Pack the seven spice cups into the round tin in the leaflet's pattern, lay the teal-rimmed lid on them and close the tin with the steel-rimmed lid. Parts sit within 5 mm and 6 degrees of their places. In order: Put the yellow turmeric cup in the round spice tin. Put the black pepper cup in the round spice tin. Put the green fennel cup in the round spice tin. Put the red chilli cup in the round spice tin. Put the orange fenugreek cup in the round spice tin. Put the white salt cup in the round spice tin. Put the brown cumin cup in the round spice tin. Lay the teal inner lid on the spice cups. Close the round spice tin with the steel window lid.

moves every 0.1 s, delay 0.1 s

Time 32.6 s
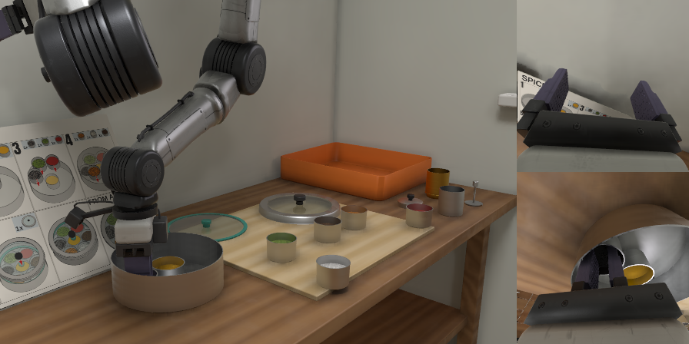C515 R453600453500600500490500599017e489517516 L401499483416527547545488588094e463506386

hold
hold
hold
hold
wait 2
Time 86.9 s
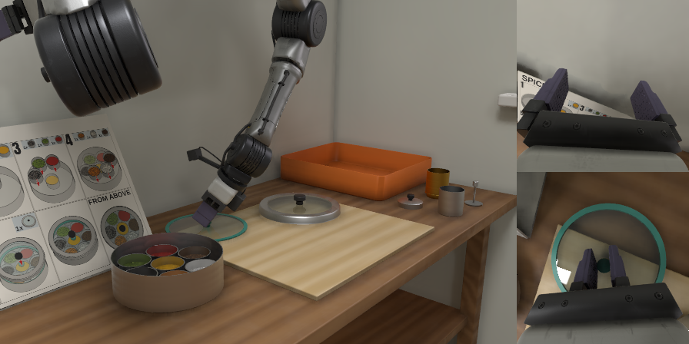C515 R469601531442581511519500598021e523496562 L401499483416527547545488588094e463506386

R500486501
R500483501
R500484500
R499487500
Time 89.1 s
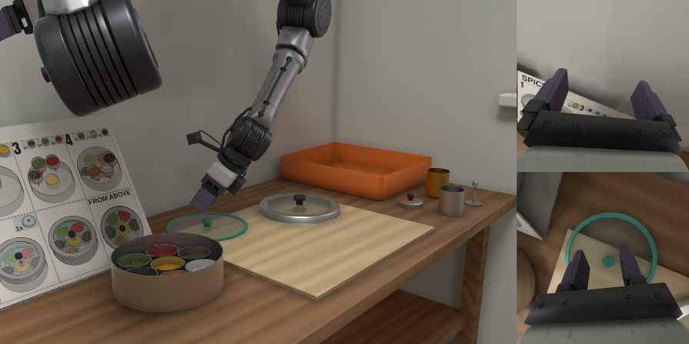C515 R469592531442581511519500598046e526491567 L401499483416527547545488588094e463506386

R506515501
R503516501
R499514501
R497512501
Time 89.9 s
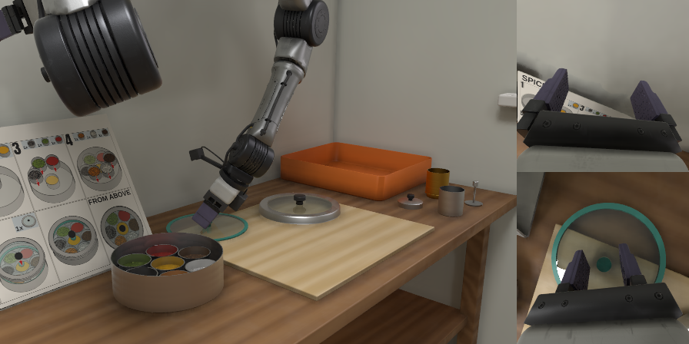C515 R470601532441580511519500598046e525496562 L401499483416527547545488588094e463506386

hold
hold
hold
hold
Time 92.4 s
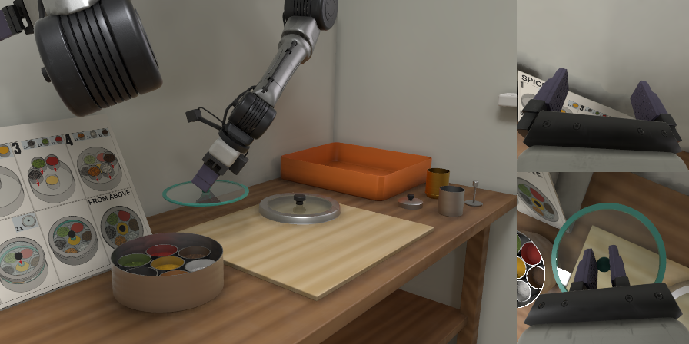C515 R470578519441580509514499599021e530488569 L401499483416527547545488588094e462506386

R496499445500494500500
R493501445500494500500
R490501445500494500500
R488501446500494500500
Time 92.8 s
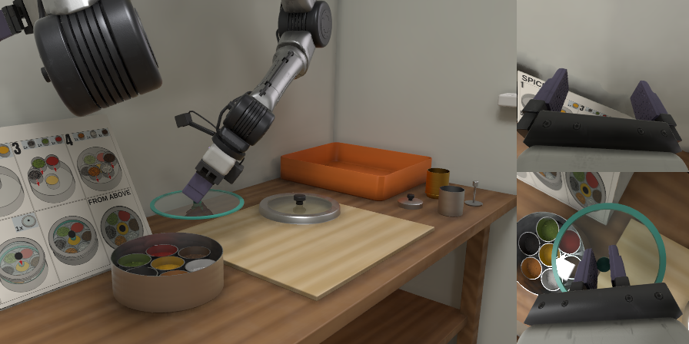C515 R468577496440580504506500600020e526497559 L401499483416527547545488588094e463506386

R486501447500494500500e478524470
R484501449499494500500
R484501453500494500500
R488501462500495499500
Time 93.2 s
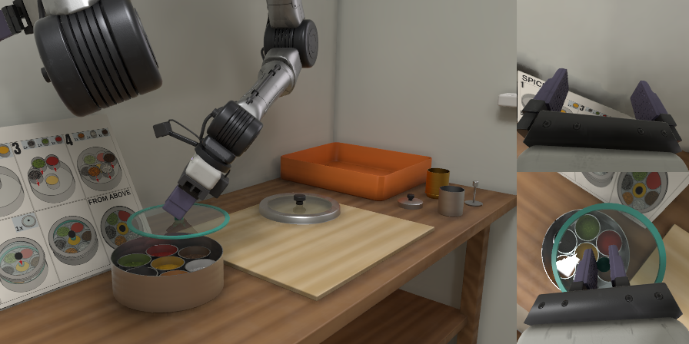C515 R462578474440580498497500600020e518508546 L401499483416527547545488588094e463507386

R492500474500497500500
R495500488
hold
R500500500
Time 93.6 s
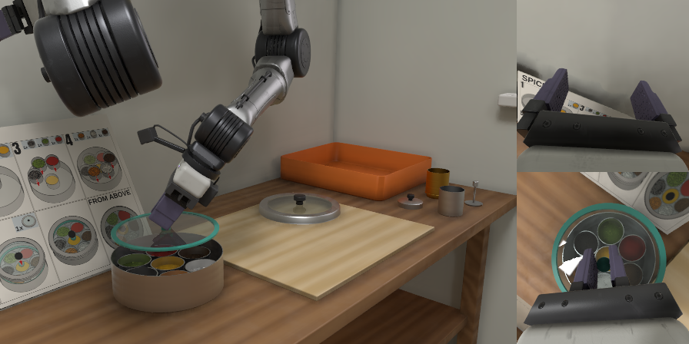C515 R459578464440580496494500600021e514512538 L401499483416527547545488588094e463507386

hold
R500501500
R501508500
R501515500
R501519500
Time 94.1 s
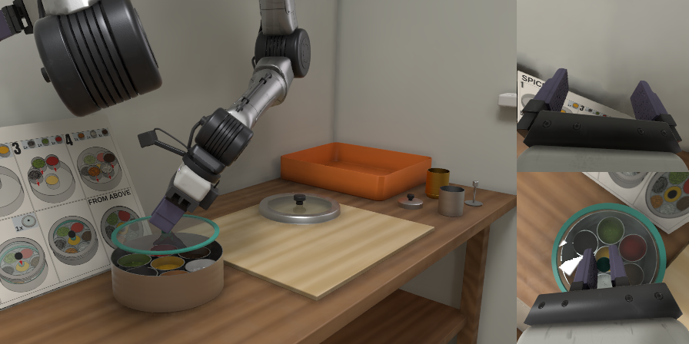C515 R459580464440580496494500600020e514512537 L401499483416527547545488588094e463507386

R501519500
R501517500
R501514500
R500512500
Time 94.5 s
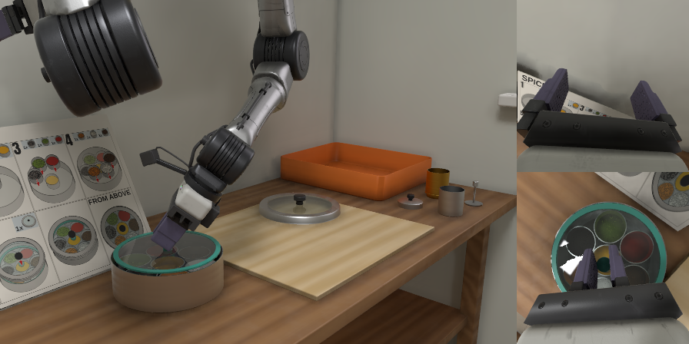C515 R460588464440580496494500600020e513513534 L401499483416527547545488588094e463507386

R500512500
R500510500
R500507500500499500517
R500504500
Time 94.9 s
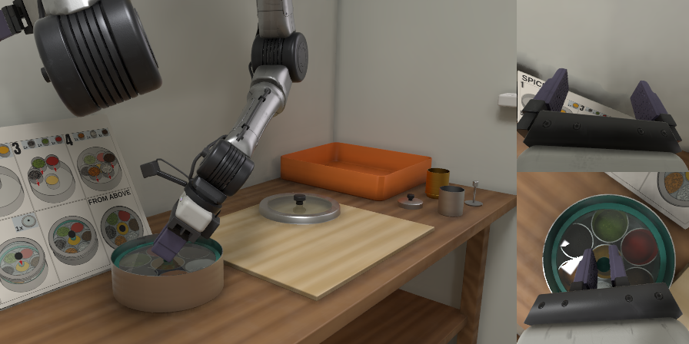C515 R460593464440580496494500600020e512514532 L401499483416527547545488588094e463507386

R500501500500500500500
hold
R500500500
hold
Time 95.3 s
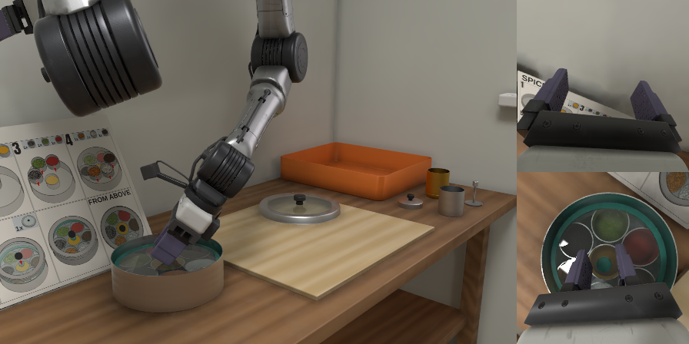C515 R460593464440580496493500600037e512514532 L401499483416527547545488588094e463507386

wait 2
R502494500
R504486501
R508477501
R511471504500501500516
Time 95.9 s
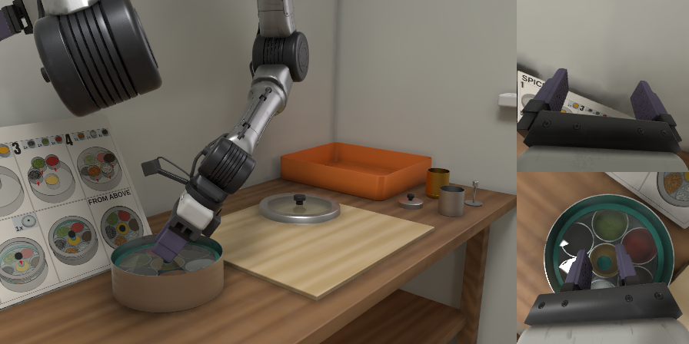C515 R460590464440580496493500600037e513514533 L401499483416527547545488588094e463507386

R519471516500505500500e519489521
R528476532500510500500e527484526
R532486544500513500500
R533495548500515500500
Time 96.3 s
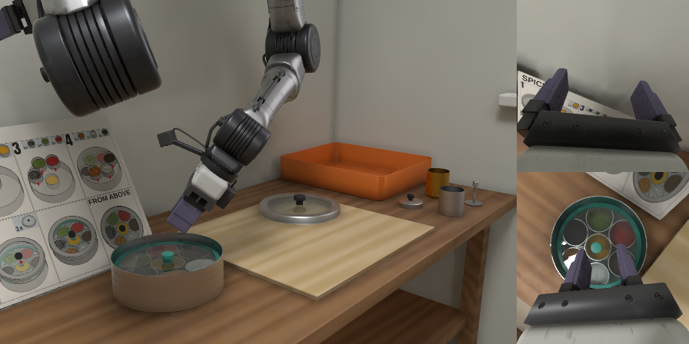C515 R468579471440580500500500600045e521509541 L401499483416527547545488588094e462507386

R532499550501516501500
R533500550501516501500
R533500549500516500500e524476521
R533500549500516500500e521476520
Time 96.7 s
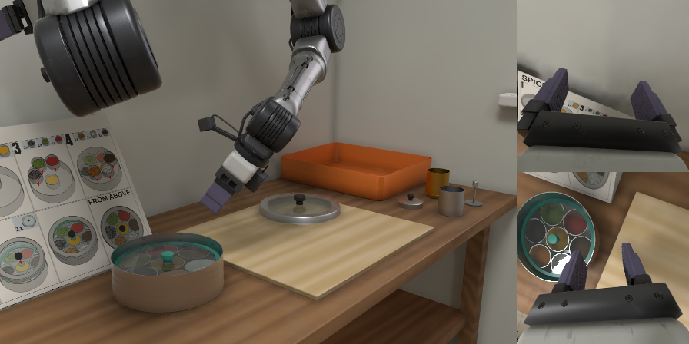C515 R482578492441580514522500598054e534500551 L401499483416527547545488588094e462507386

R532500549501515500500e520475519
R534501549501515500500e519475517
R534501549500515500500
R533501549500515500500
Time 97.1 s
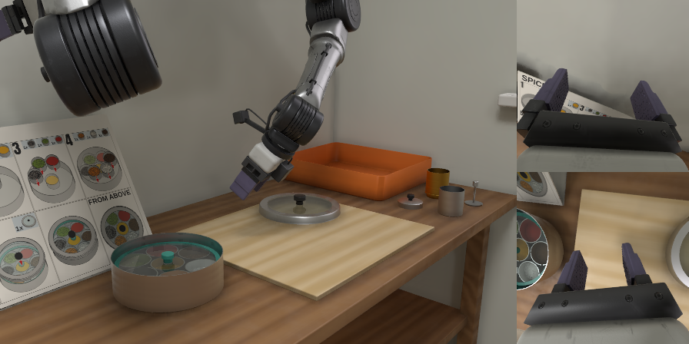C515 R495578512446580526543500590054e543489559 L401499483416527547545488588094e462506386

R533502549500515500500
R533503548500514500500
R533505548501512500500
R533506548501511500500
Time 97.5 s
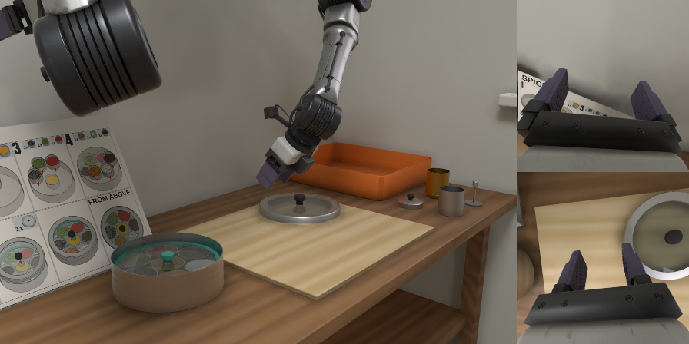C515 R509579533452580537562500579054e549479565 L401499483416527547545488588094e462506386

R532508547500511500500e503485510
R530508544500509500500
R523507535500507500500
R517506523500504499500
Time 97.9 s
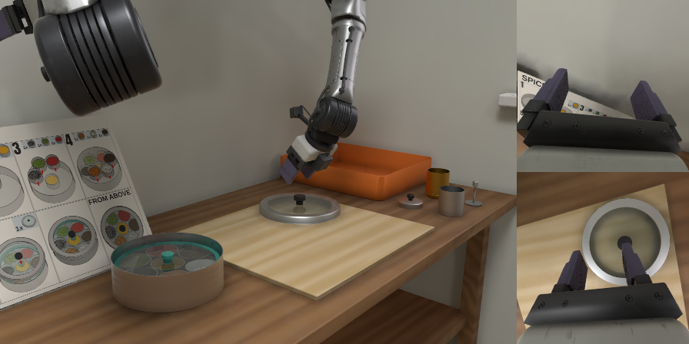C515 R522582553458579544573500569053e551472569 L401499483416527547545488588094e463506386

R509504512
hold
hold
hold
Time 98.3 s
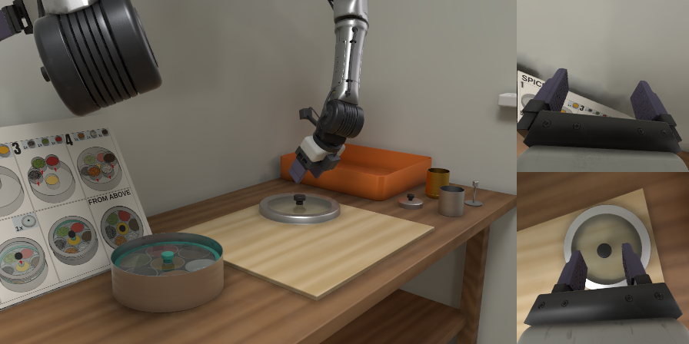C515 R527583559460580546575500566053e551471569 L401499483416527547545488588094e462506386

hold
R498507501
R496516503
R494523505
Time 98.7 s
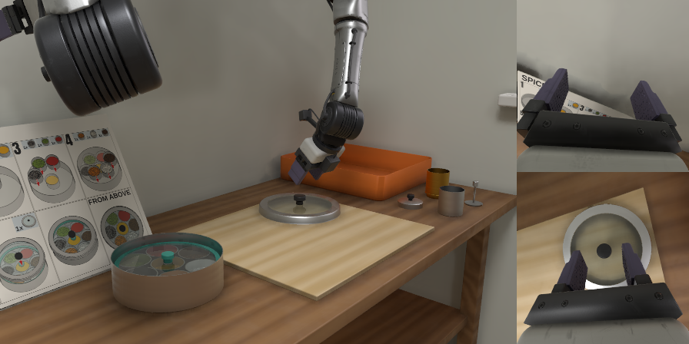C515 R527585560460580546575499566053e551472569 L401499483416527547545488588094e463506386

R494524506499501501500
R495521506
R496516504500500500500
R497512503
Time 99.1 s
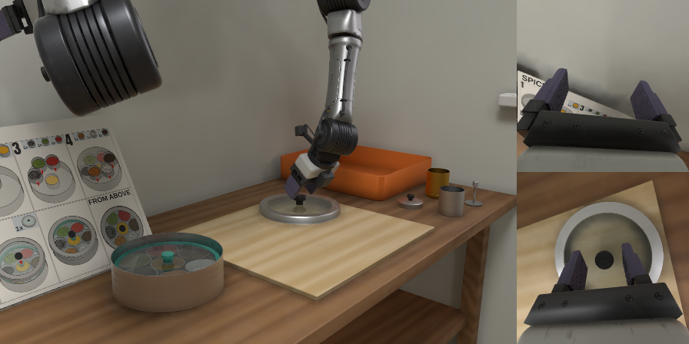C515 R524595562460579545576501565053e548479566 L401499483416527547545488588094e463506386

R498510503
hold
hold
hold
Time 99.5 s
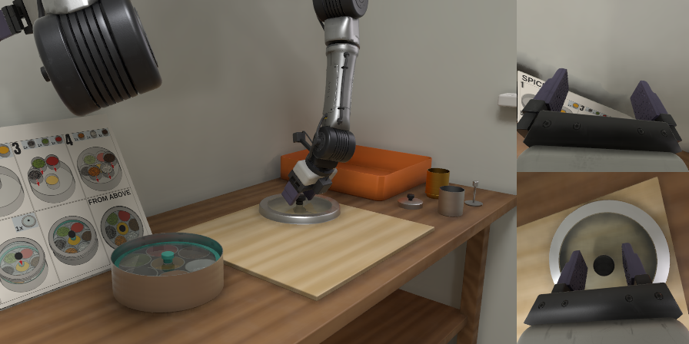C515 R524598563460579546575500566053e546483564 L401499483416527547545488588094e463506386

R500500500500500500465
hold
hold
hold
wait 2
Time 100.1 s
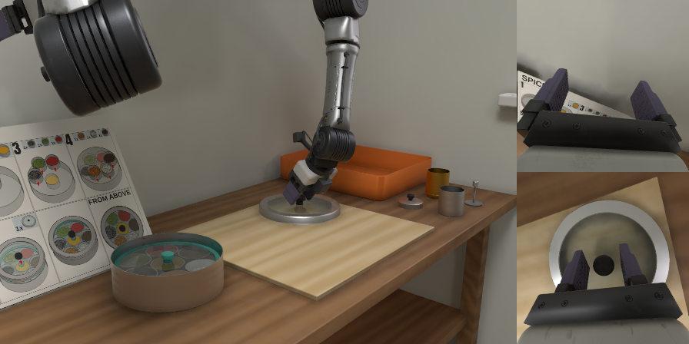C515 R524598563460580546575500566043e546482564 L401499483416527547545488588094e463506386

hold
hold
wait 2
R500498500
R500493500
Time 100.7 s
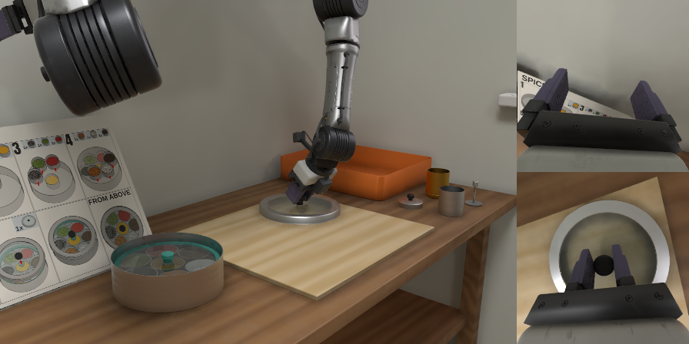C515 R523598563460580546575500566029e546482564 L401499483416527547545488588094e462506386

R500488501
R501483501
R500482500
R500484500
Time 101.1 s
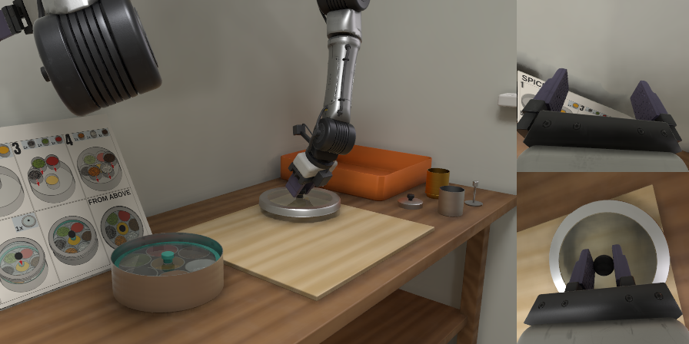C515 R524592563460580546576500566029e548479566 L401499483416527547545488588094e462506386

R500489500
hold
R500499500
hold
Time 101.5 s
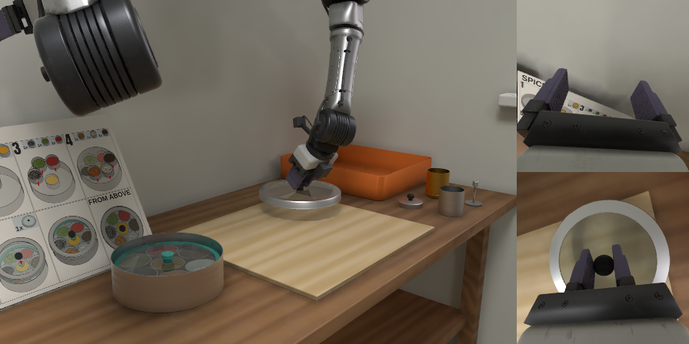C515 R523589563460580546575500566029e549475568 L401499483416527547545488588094e462506386

hold
R500489499
R498478497500499500500
R492468489501496500500e505479512
R484465477501493500500
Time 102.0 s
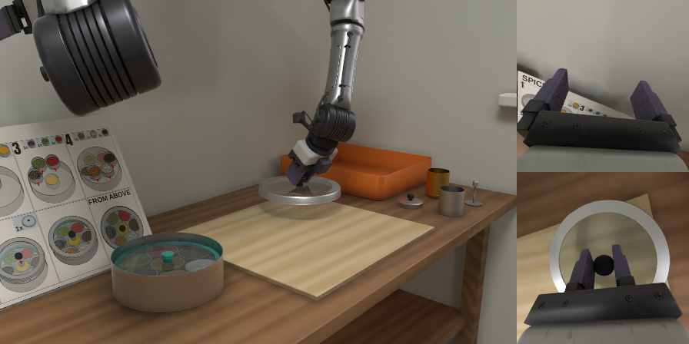C515 R523585562460580545575500566029e550472570 L401499483416527547545488588094e462506386

R476473465500490501500
R472485458500488501500
R469494454500487501500
R469498453500487500500
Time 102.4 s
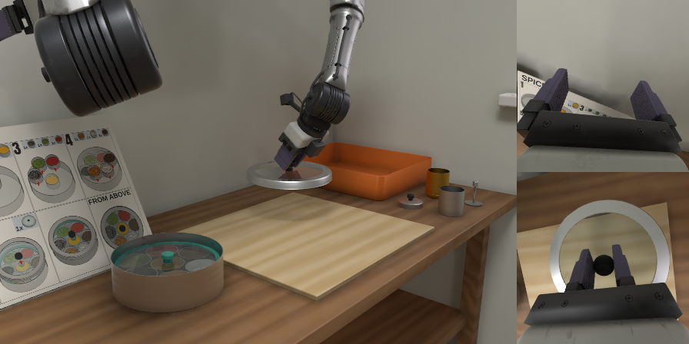C515 R514574549454579540566500575029e551468572 L401499483416527547545488588094e463506386

R469500453500487500500e489524491
R469500453499487500500e486525490
R468500453499486500500
R469500454500486500500
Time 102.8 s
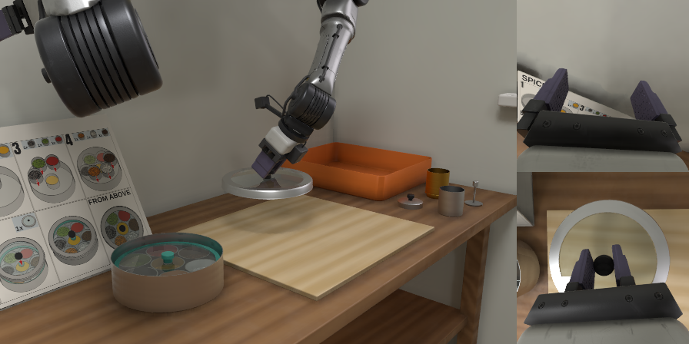C515 R501573529447579531550500587029e547478568 L401499483416527547545488588094e463507386

R469500453500487500500
R470499453500487500500
R470499453499487500500e480526485
R470499453499487500500e477526484
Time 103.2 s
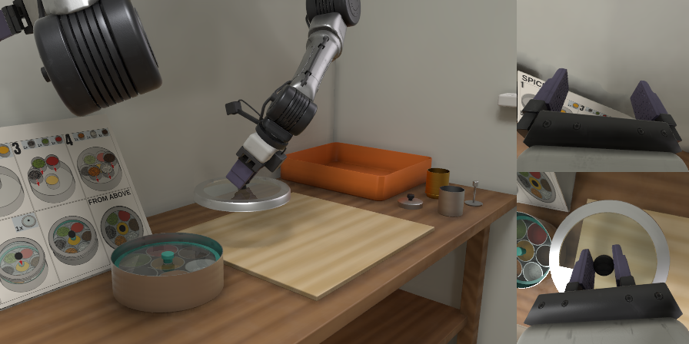C515 R488573510443579520532499595029e541489561 L401499483416527547545488588094e463506386

R469500453500487501500e475526482
R470500453500487500500
R470500454500487500500
R470500454500488500500
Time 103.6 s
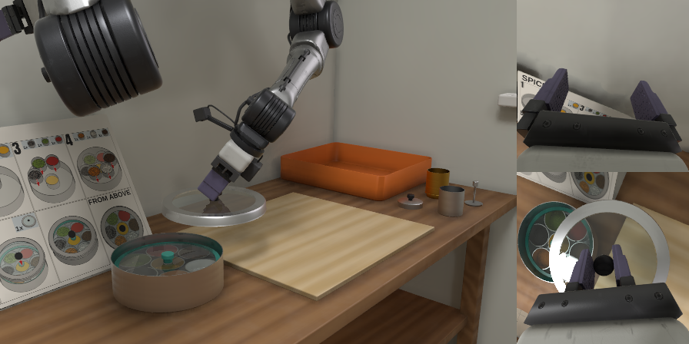C515 R476574490439579508513500599029e531500553 L401499483416527547545488588094e463507386

R470501455499489500500
R472501457499491500500
R478501467500493500500
R486500477500495500500
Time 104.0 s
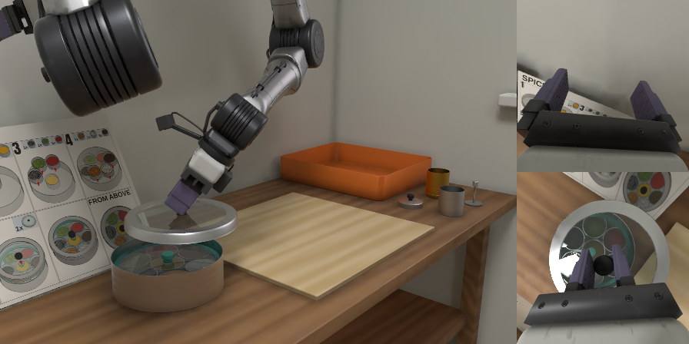C515 R463574471439579498497500600029e520509543 L401499483416527547545488588094e463507386

R493500489
hold
hold
hold
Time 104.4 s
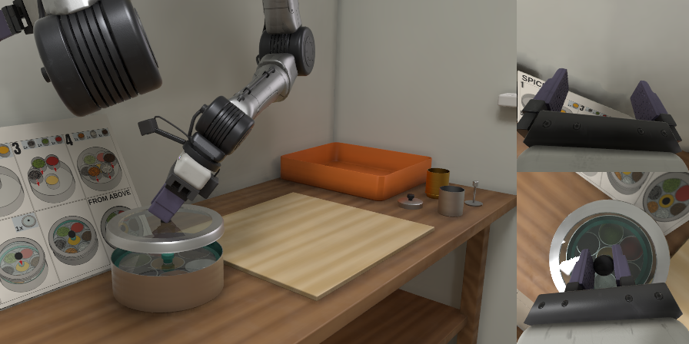C515 R459574464439579496493500600029e516511538 L401499483416527547545488588094e463507386

R501507500
R501515500
R500519499
R500519500e494503495
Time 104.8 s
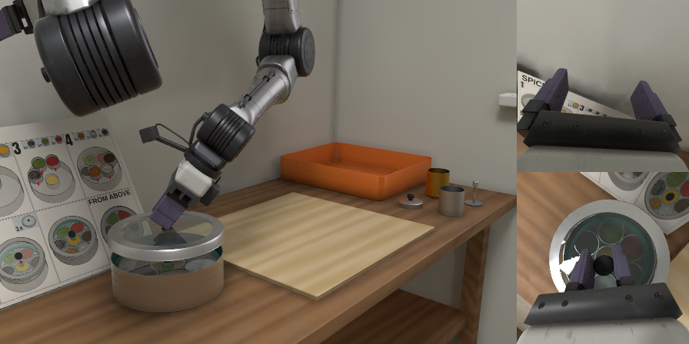C515 R460579464439579496493500600029e516512537 L401499483416527547545488588094e463507386

R501516500
R500513500
R501511500
R500510500
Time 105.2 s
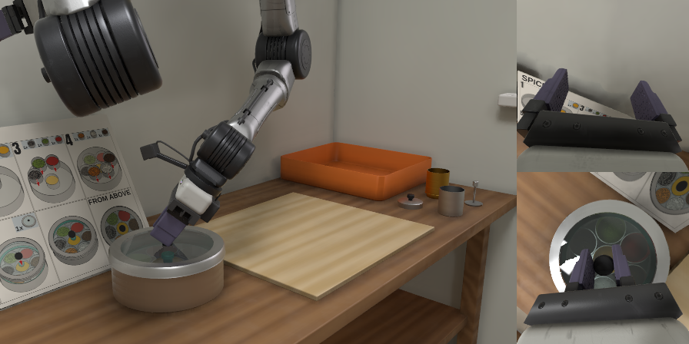C515 R460585464439579496493500600029e514513535 L401499483416527547545488588094e463507386

R500507500
R500505500500500500516
R501503500
hold
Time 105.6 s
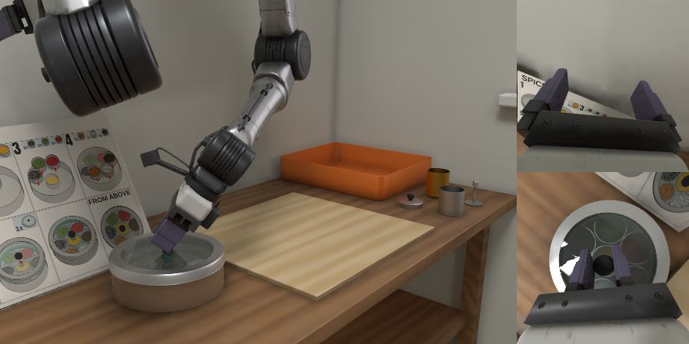C515 R460588464439579496493500600030e513513534 L401499483416527547545488588094e463507386

hold
hold
hold
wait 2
R502493500
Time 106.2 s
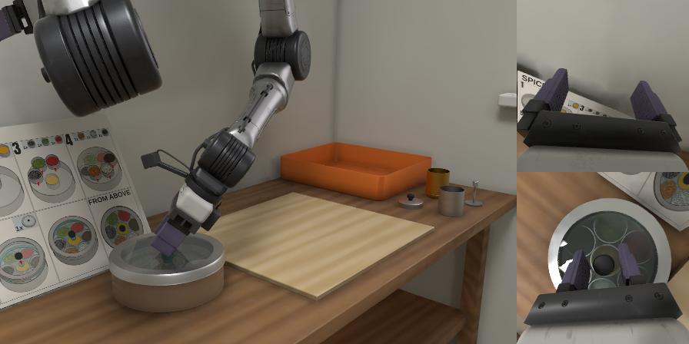C515 R460588464439579496493500600045e513513534 L401499483416527547545488588094e463507386

R506484501500500500540
R510476501500500500540
R514471501500500500540
R519464500500500500540
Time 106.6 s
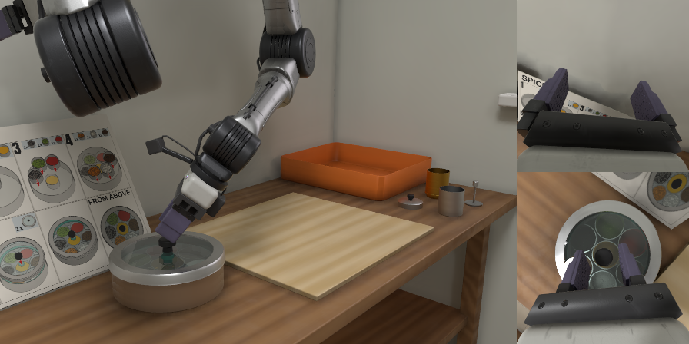C515 R463581465439579496493500600047e516512536 L401499483416527547545488588094e463507386

R525460501500500500540
R530461502500500500533e522488514
R530465502
R524473502
